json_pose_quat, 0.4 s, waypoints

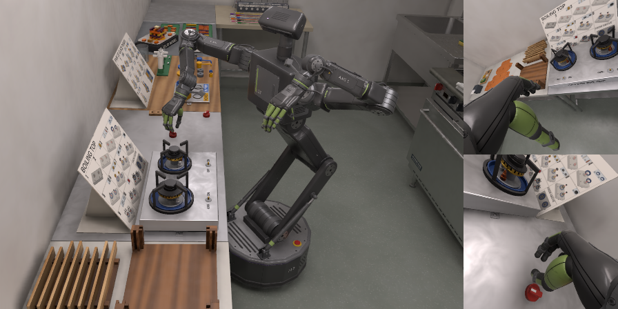R 456 -185 79, 2 0 -100, 94 34 2, 22, tips 16 29 123, 23 66 124, 6 67 124, -10 40 65, -21 39 59. L 333 375 353, 0 0 -100, -100 0 0, 96, tips 15 12 123, 21 -106 124, 4 -106 125, -13 -107 122, -28 -104 102. Base. Camera 1195 1351 1060, -48 -69 -55, -84 54 5
{"right": {"position": [0.456, -0.185, 0.079], "rotation": [0.006, 0.573, 0.819, 0.006], "gripper": 0.022, "thumb": [0.016, 0.029, 0.123], "index": [0.023, 0.066, 0.124], "middle": [0.006, 0.067, 0.124], "ring": [-0.010, 0.040, 0.065], "little": [-0.021, 0.039, 0.059]}, "left": {"position": [0.333, 0.375, 0.353], "rotation": [0.001, 0.707, -0.707, 0.000], "gripper": 0.096, "thumb": [0.015, 0.012, 0.123], "index": [0.021, -0.106, 0.124], "middle": [0.004, -0.106, 0.125], "ring": [-0.013, -0.107, 0.122], "little": [-0.028, -0.104, 0.102]}, "base": [0.000, 0.000, 0.000]}

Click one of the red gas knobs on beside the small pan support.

{"right": {"position": [0.438, -0.237, 0.054], "rotation": [-0.002, 0.570, 0.821, -0.002], "gripper": 0.014, "thumb": [0.015, 0.032, 0.124], "index": [0.023, 0.064, 0.124], "middle": [0.006, 0.063, 0.125]}}
